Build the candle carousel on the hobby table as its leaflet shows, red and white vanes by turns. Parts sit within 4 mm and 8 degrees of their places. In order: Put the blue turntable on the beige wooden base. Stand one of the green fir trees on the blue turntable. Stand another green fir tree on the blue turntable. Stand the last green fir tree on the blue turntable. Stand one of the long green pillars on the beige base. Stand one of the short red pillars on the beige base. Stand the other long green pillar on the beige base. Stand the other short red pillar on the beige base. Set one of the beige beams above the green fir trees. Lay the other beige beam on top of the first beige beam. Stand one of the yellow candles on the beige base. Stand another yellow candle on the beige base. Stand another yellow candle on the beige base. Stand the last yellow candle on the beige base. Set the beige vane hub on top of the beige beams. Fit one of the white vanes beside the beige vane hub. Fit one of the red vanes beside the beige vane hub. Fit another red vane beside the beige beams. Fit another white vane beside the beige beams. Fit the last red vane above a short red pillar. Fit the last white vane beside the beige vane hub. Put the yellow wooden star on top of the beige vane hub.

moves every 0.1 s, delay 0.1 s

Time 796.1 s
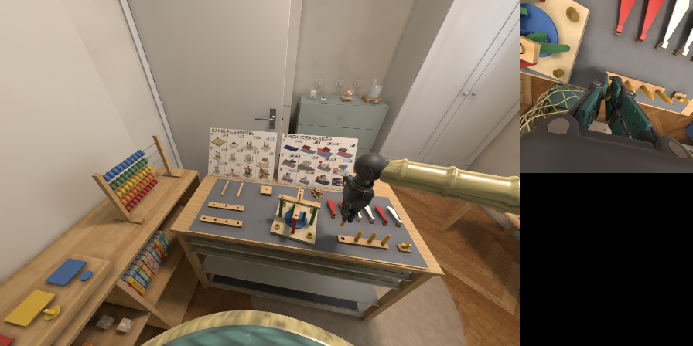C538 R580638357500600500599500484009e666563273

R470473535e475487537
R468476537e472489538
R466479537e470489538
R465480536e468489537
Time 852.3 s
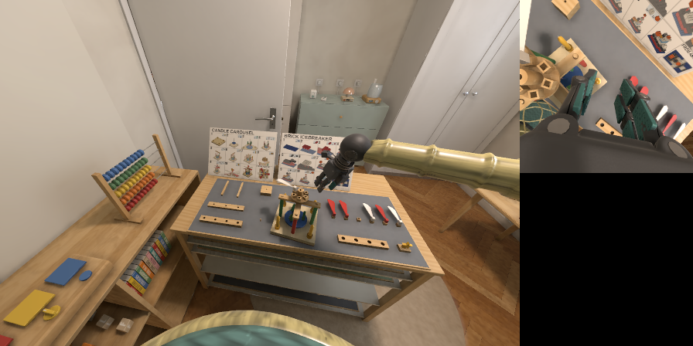C538 R566628384492594532597500524042e658558284

R537537503499521500500e508516492
R532539503499519500500e506516495
R526540502500515499500e504517498
R517538501500511499500e502517501
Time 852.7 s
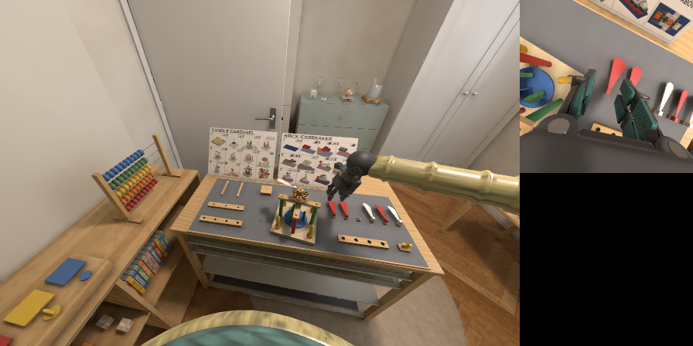C538 R582644385501595531600500494042e662564281

R509532500500508500500
R504525500500505500500
R501517500
R500511500
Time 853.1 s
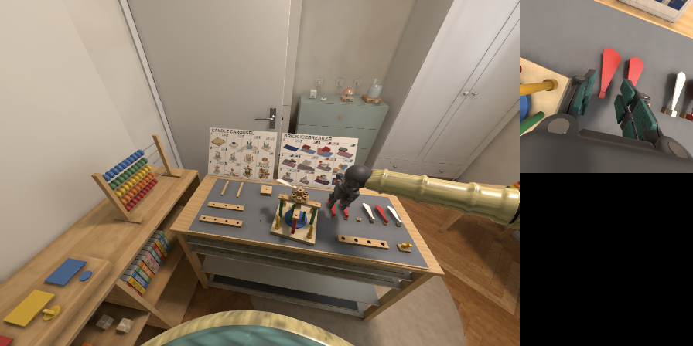C538 R586658385505595531599500484042e662571282

hold
R499500500
hold
hold
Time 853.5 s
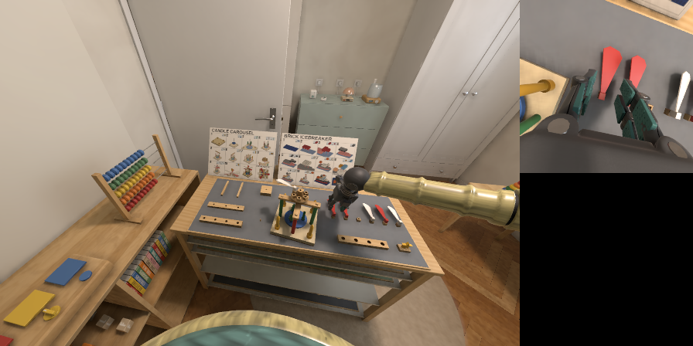C538 R586659385505595531599500484042e662572282

R500503500500500500482
R499507500499499500500
R499510500
R499510500
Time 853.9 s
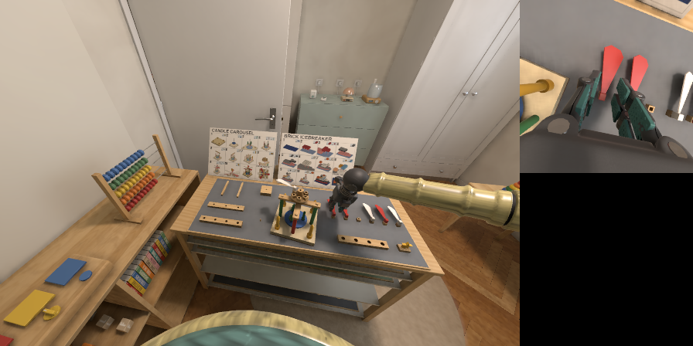C538 R585661385505595530599500485024e662572283

R500509500
R500508500
R499505500
R499503500500500500482
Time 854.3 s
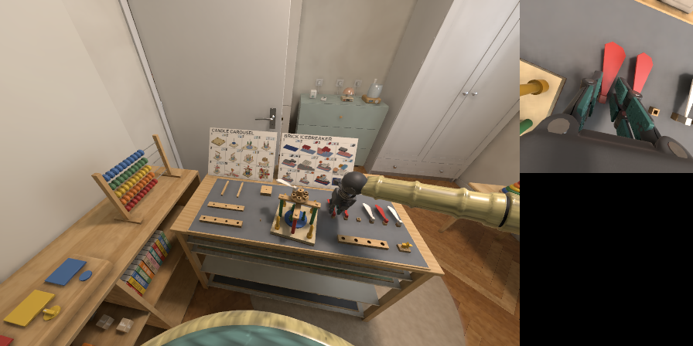C538 R585665385505595530599500485024e661574283

hold
hold
hold
R500498500
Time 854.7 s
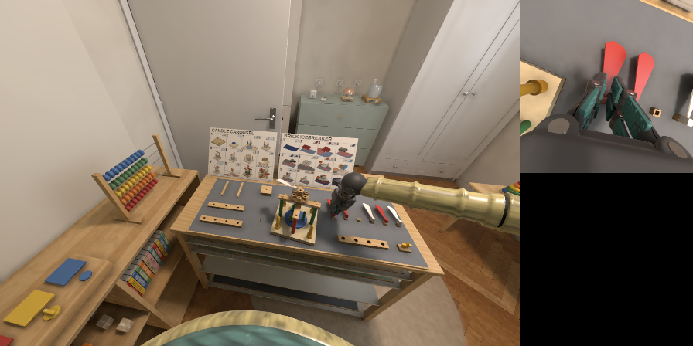C538 R585666385505595530599500485011e661574284

R500493500e502500497
R499484500500501500500e500496499
R499472500500506500500e501489497
R500462500501512499500e499483499
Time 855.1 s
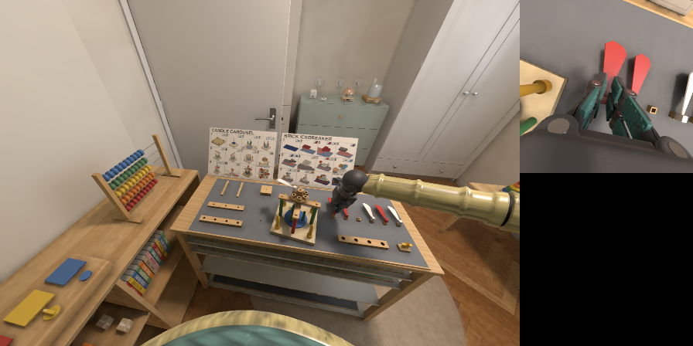C538 R585661385505595530599500483011e661574283

R499454499501522499500e495479504
R496449498501533499500
R491453496502539499500
R485457494502542498500
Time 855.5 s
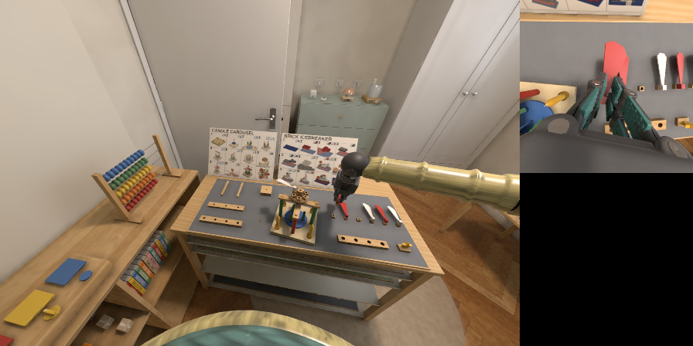C538 R584641385517594528585500447011e660565284

R480462492501543498500e475478528
R476466490501543498500
R474471489501544497500
R472473488500544497500
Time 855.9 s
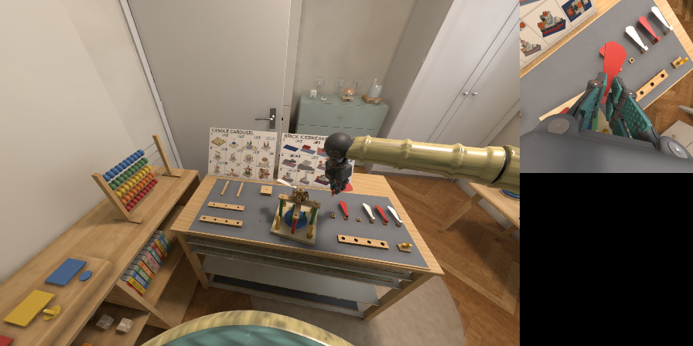C538 R576626381534593514537501407011e650555294

R469475487499543497500e462466526
R466476486499543498500e457451521
R463476485499543498500e453443515
R461477484499542498500e458455512
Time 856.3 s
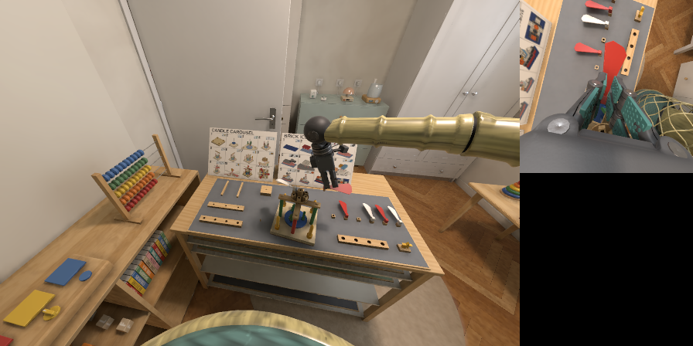C538 R563615375539592490474501404011e634540305

R461481484499536498500
R464487485498529499500
R471498488498521499500
R478507491499513500500
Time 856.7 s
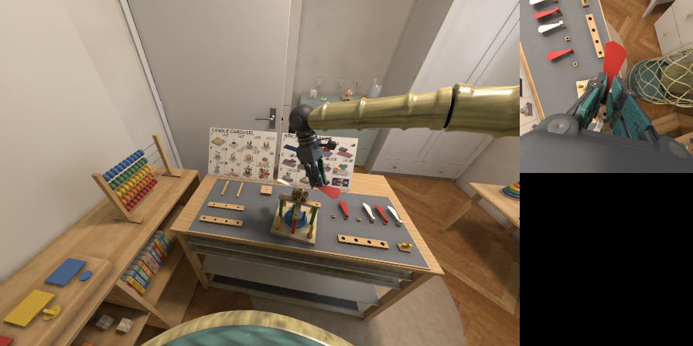C538 R549608369533590473434501425011e620526309

R487512496500506500500
R496511499500502500500
R499507500
hold
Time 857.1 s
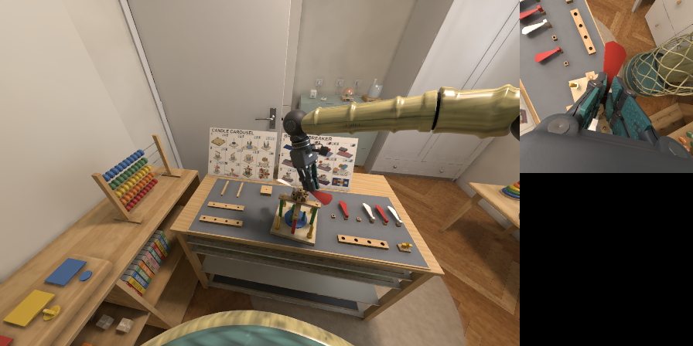C538 R543612366530590468425501433011e617527312

hold
hold
R500503499500500501500
R500507499
R501510499501500501500
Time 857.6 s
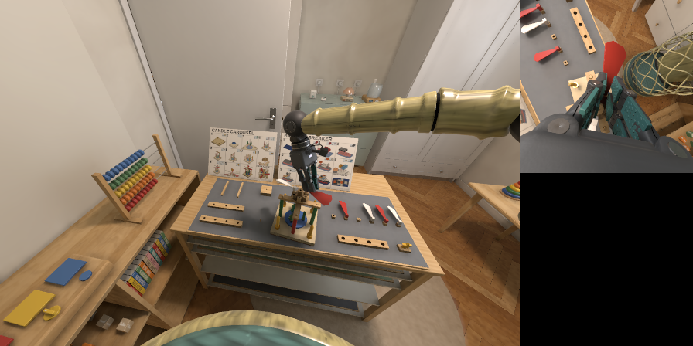C538 R543613366529590468425501433011e617528312

R500511500
R500510499500500500500
R500509499500500500500
R501509499502500503500
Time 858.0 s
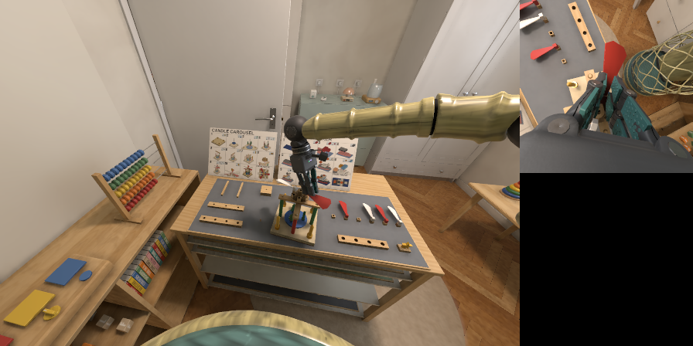C538 R543617366529591469425500433011e618530313

R502509499504499505500
R502506499
hold
hold
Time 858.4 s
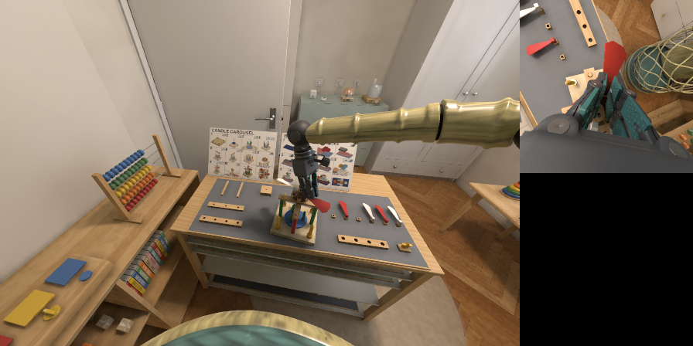C538 R544621366525593472426499433011e621532312

hold
hold
R500500500500500500510
R499500500500500500506
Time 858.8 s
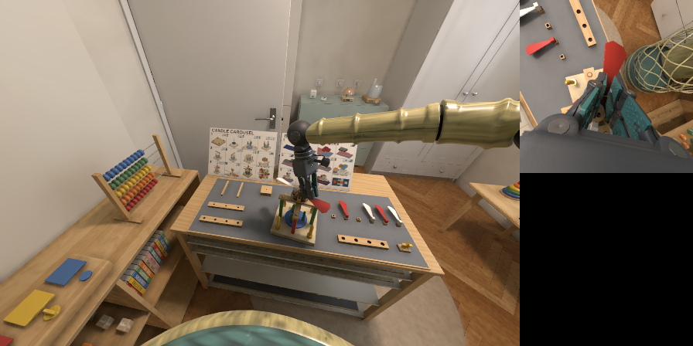C538 R544621366525593472426499433011e621532312

hold
hold
R500498500
R500490500
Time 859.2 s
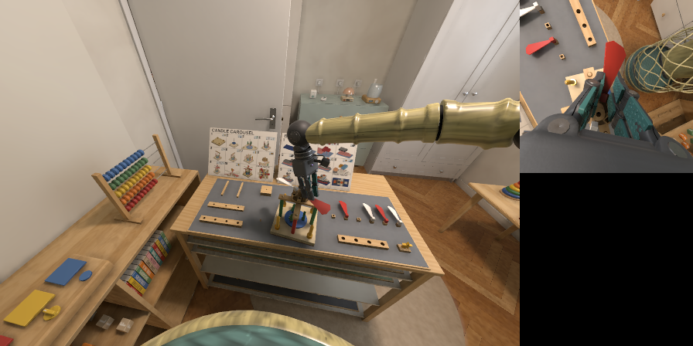C538 R544621366525593472426499433017e621532312

R501481500
R507477501501496500500
R515480504501490500500
R528493508500481500500
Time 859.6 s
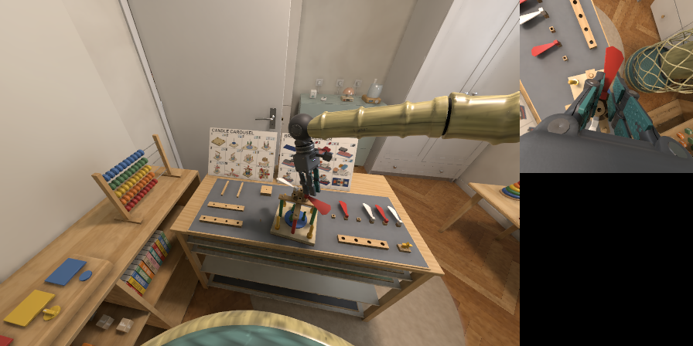C538 R545614366525593473428500431017e622528309

R538506511500473500500e522511488
R542517512500465500500
R541522512501459501525
R537524510501457501500
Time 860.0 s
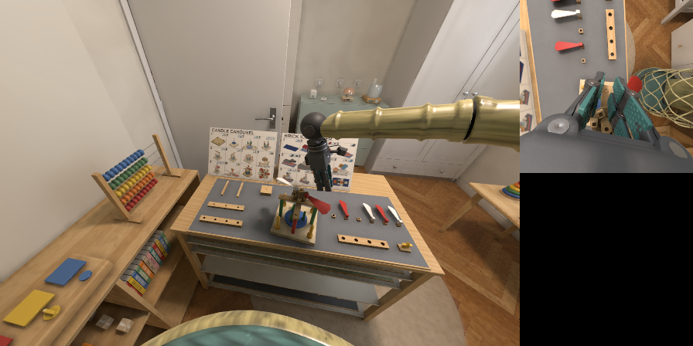C538 R559615370533593485459499409017e630531304

R534524510501457500500
R533524510500457500500
R532524510500457501500
R531525509500456501500e534523470
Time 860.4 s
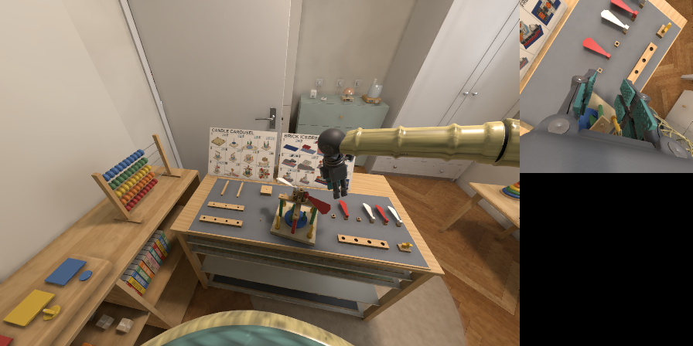C538 R575626375534594507522499402042e643538295

R531527509500456501500e533526469
R531530510500457501500e531526468
R530533509500458501500e528528469
R528536508500462501500
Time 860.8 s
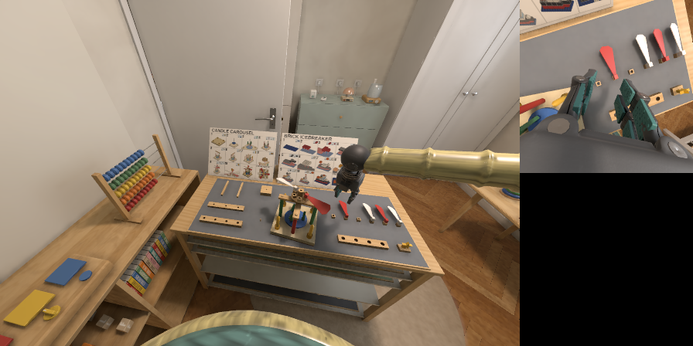C538 R588637379521595524577499436042e657548282

R524537507500468501500
R516533505500477500500
R509528503500486500500
R503521501500494500500
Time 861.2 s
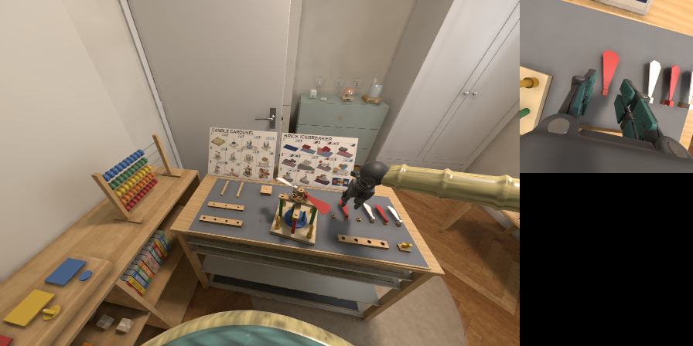C538 R599653382507595530598500478042e664558274

R501514500500498500500
R500506500
R499502500
hold
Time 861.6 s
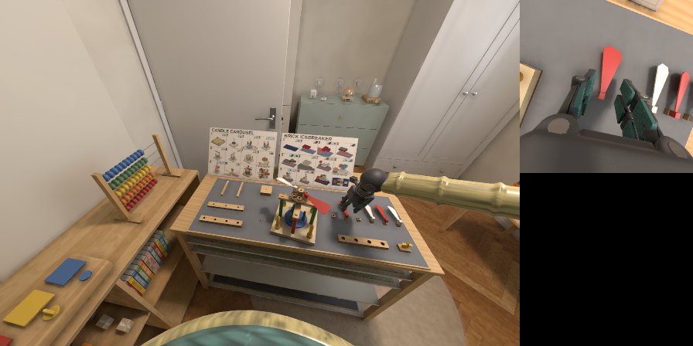C538 R600659383505595531599500484042e665561275

hold
R499503500500500500482
R499507500
R499510500499500501500e502508500
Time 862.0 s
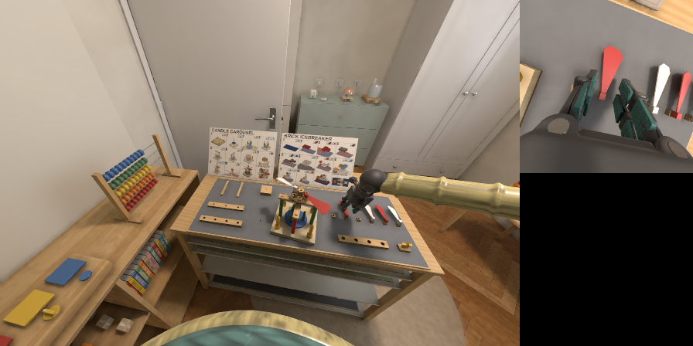C538 R600660383505595531599500484029e665561275

R500510500
R501509500
R499507500
R499504500
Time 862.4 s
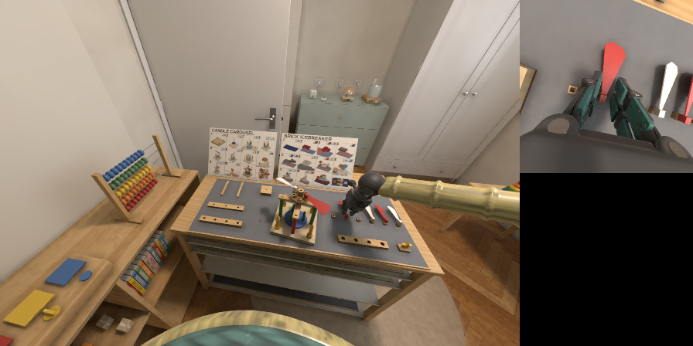C538 R600665383504595530599501484024e665564276

R500502500500500499482
R500501500
R500500500500500500500
hold
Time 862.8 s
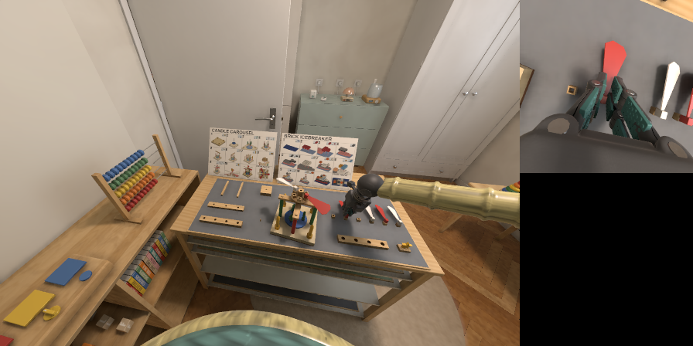C538 R600666383505595530599500484011e664565277

R499499500
R499493500
R499485499500501500500
R500472499500505500500
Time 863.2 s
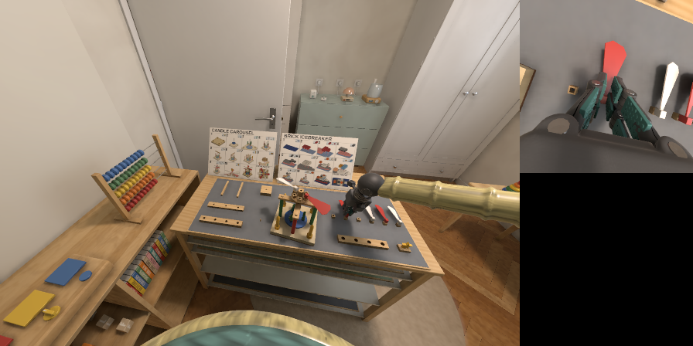C538 R600664383505595530599500484011e664564276

R500462499500511500500
R499453500500521500500e496479499
R499449500500531500500e493476503
R499448500500537500500e488473509
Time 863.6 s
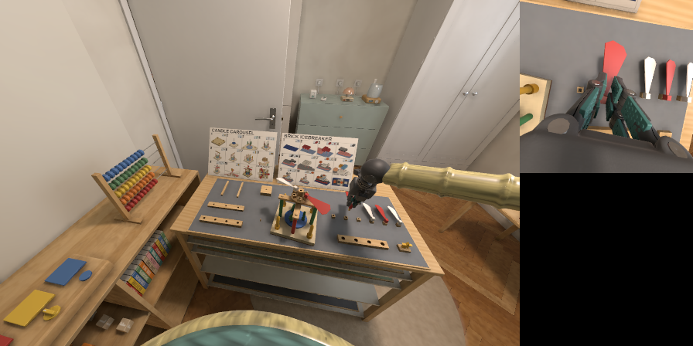C538 R600647382511595529592501461011e664557274

R498449499500541499500e485472513
R493454498500543499500
R487459497500543499500
R480464497500543499500
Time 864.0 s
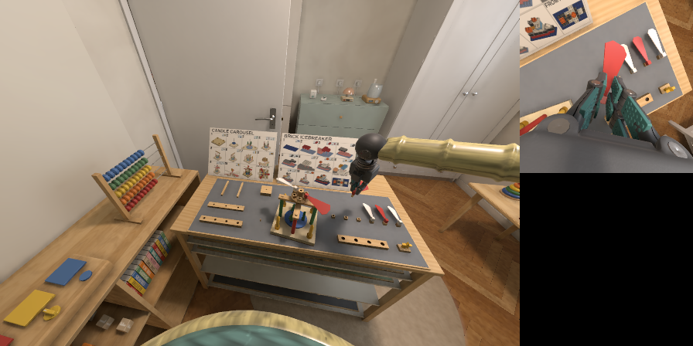C538 R598626382526595518553501416011e658546279

R476468496499543500500
R473472496499544500500
R472475495499544499500e473484524
R470478495499543499500
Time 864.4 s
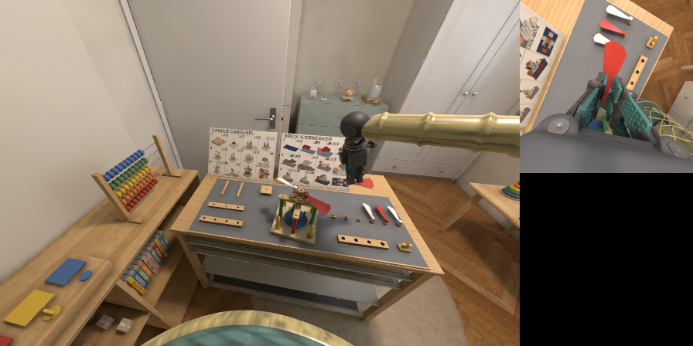C538 R588613380532595498491501400011e647535289

R469480495499542499500
R469482495500543500500
R468483494500543500500
R468483494499543500500
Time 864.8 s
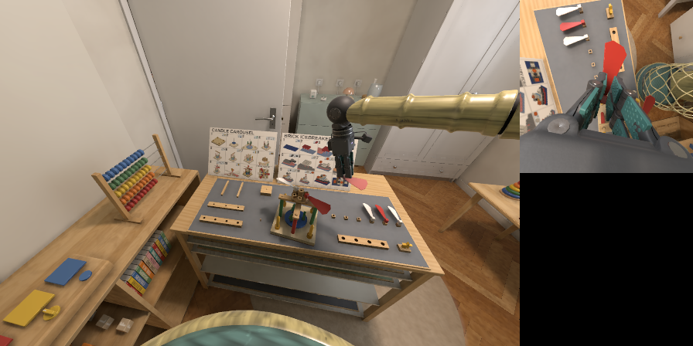C538 R575604377525594479433501426011e637528297

R468484495499543500500
R467485495499543500500
R467484495499543501500
R466483495499542501500e495489497
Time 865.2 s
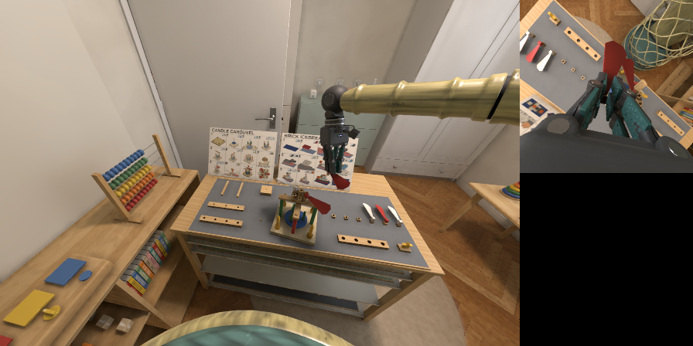C538 R561597375508594466402501481011e629523300

R464484495499542501500e497488495
R462486495500543501500e496485492
R461487495500543501500
R459492494500541501500
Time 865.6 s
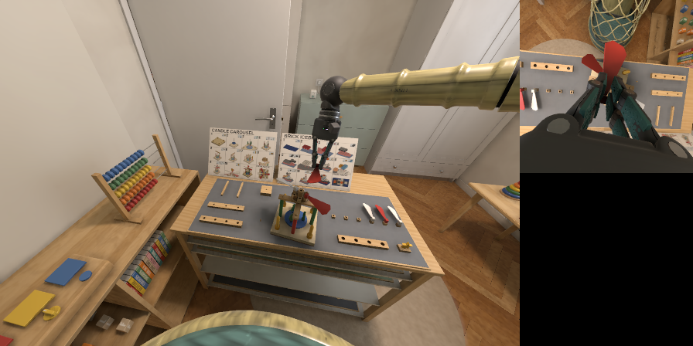C538 R545590373486594468410501543011e627517298

R459498495500539501500
R466511496500535501500
R475522497500531502500
R487533499500528502500
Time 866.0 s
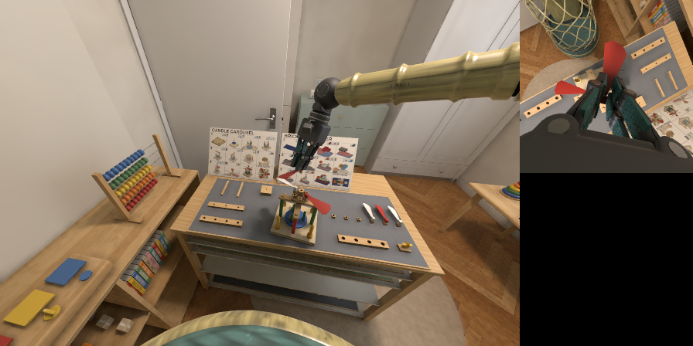C538 R530592371471593479446501584011e623508294

R495540500500525501500
R499537500501520501500
R500530500501514500500
R500521500501507500500
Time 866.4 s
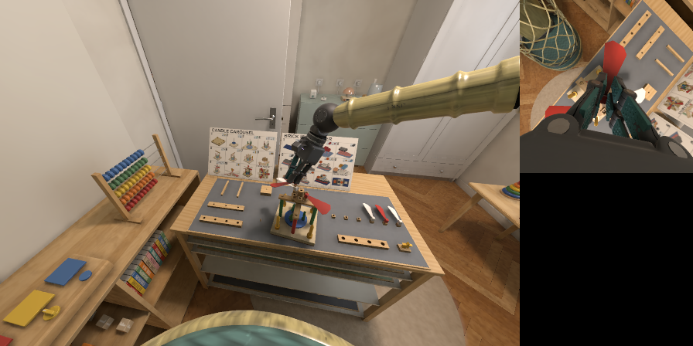C538 R527607371464593491477501597011e623507293

R500514500
R500507501
hold
hold
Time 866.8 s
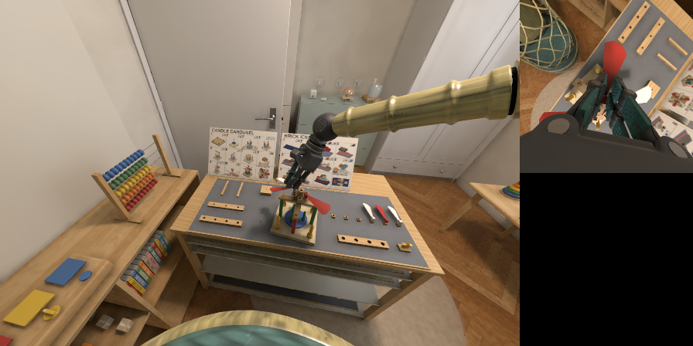C538 R527612371464593492481501598011e622508294

hold
R501504500500500499500
R501508500501500498500
R500510500
R500511500
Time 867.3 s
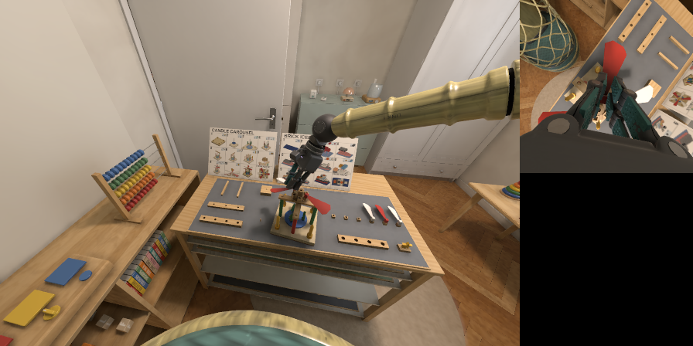C538 R527614371465593493481500598011e622508295

R500511500
R500509500
R500508499
R500507499500499500500
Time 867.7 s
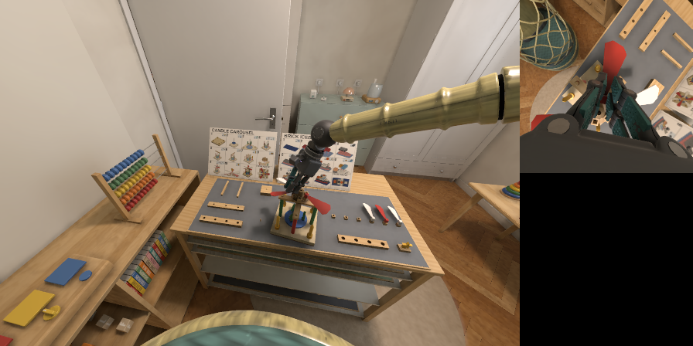C538 R527619371465593493481500598011e621510296

R500504500
hold
R499500500
hold
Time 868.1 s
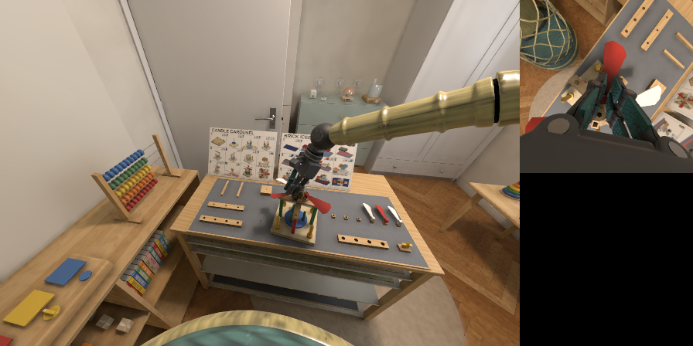C538 R528621371465593493480500598011e621511297

hold
hold
hold
R500499500500500500510
